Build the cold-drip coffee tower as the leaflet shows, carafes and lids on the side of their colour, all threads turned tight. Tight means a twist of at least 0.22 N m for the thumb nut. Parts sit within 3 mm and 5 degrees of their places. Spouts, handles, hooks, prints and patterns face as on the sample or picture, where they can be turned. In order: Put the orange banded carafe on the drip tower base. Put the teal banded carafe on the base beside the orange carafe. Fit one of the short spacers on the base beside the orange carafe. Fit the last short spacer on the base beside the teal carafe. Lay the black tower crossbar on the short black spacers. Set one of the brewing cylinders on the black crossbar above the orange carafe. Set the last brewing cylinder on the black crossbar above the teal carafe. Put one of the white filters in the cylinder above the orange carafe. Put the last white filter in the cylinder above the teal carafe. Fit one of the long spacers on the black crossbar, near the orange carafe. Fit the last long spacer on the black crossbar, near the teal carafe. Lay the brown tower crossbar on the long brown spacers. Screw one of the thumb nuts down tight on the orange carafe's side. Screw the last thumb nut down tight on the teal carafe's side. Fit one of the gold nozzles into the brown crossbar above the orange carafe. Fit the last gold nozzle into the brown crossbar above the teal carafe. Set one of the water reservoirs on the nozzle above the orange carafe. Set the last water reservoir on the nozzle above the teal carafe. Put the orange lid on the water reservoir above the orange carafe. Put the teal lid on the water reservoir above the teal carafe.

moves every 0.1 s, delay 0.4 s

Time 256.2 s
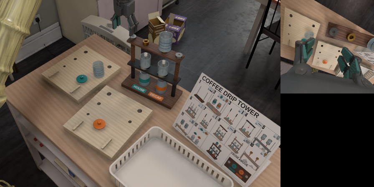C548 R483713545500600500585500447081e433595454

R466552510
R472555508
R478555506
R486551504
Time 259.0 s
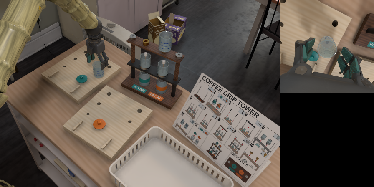C548 R447777555500600499583499445081e420626484

R499501500
hold
hold
hold
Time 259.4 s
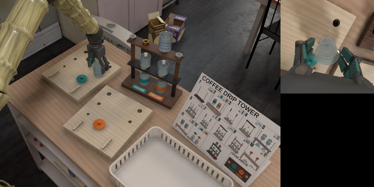C548 R448784555500600499583499445081e421631486

hold
R500499500
R500497499
R500493499
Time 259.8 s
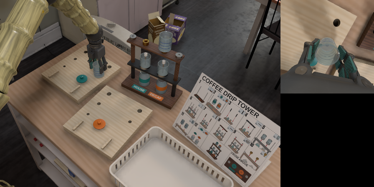C548 R447784555500600499583499445056e421632486

R500486500
R500477500
R503466499
R507456496
R513449491
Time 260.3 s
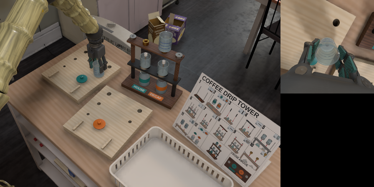C548 R447782555500600499583499445056e421631486

R521446487
R528445484
R532448481500499501500e519468467
R536451479e521471466
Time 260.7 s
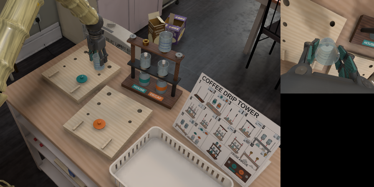C548 R450766554500600500583499445056e420621481

R539453478499499500500e518474468
R540453479
R541454480500499500500
R542456483500498500500
